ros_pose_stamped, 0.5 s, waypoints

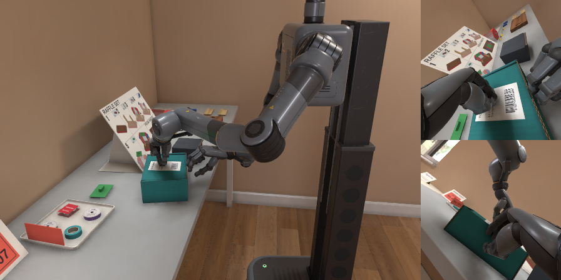R 448 49 62, 68 21 -71, 68 20 71, 16, tips 17 30 124, 25 64 124, 6 60 123, -13 40 66. L 559 59 100, 4 -8 -100, -44 89 -9, 0, tips 16 -43 122, 24 -52 124, 6 -49 124, -14 -43 57. Base. Camera 328 1170 622, 5 -93 -36, -100 -5 -2
right_pose: {position: {x: 0.4477, y: 0.0493, z: 0.0616}, orientation: {x: 0.551, y: 0.741, z: 0.309, w: 0.226}}
right_gripper: {position: 0.0163}
right_thumb: {thumb_x: 0.0172, thumb_y: 0.0295, thumb_z: 0.1236}
right_index: {index_x: 0.0251, index_y: 0.0644, index_z: 0.1242}
right_middle: {middle_x: 0.0056, middle_y: 0.0603, middle_z: 0.1231}
right_ring: {ring_x: -0.0131, ring_y: 0.0402, ring_z: 0.0662}
left_pose: {position: {x: 0.5589, y: 0.0586, z: 0.0998}, orientation: {x: -0.227, y: 0.973, z: -0.045, w: 0.011}}
left_gripper: {position: 0.0000}
left_thumb: {thumb_x: 0.0160, thumb_y: -0.0430, thumb_z: 0.1216}
left_index: {index_x: 0.0239, index_y: -0.0519, index_z: 0.1245}
left_middle: {middle_x: 0.0056, middle_y: -0.0494, middle_z: 0.1237}
left_ring: {ring_x: -0.0136, ring_y: -0.0430, ring_z: 0.0566}
base: {forward: 0.0000, left: 0.0000, turn_left: 0.000}

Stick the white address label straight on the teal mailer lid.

right_pose: {position: {x: 0.4519, y: 0.0478, z: 0.0591}, orientation: {x: 0.553, y: 0.742, z: 0.306, w: 0.223}}
right_gripper: {position: 0.0197}
right_thumb: {thumb_x: 0.0171, thumb_y: 0.0291, thumb_z: 0.1236}
right_index: {index_x: 0.0254, index_y: 0.0644, index_z: 0.1242}
right_middle: {middle_x: 0.0056, middle_y: 0.0682, middle_z: 0.1262}
right_ring: {ring_x: -0.0132, ring_y: 0.0405, ring_z: 0.0662}
left_pose: {position: {x: 0.5149, y: 0.0543, z: 0.0925}, orientation: {x: -0.227, y: 0.973, z: -0.042, w: 0.005}}
left_thumb: {thumb_x: 0.0179, thumb_y: -0.0495, thumb_z: 0.1201}
left_index: {index_x: 0.0239, index_y: -0.0468, index_z: 0.1230}
left_middle: {middle_x: 0.0056, middle_y: -0.0461, middle_z: 0.1223}
left_ring: {ring_x: -0.0134, ring_y: -0.0426, ring_z: 0.0568}
base: {forward: 0.0001, left: 0.0000, turn_left: -0.001}
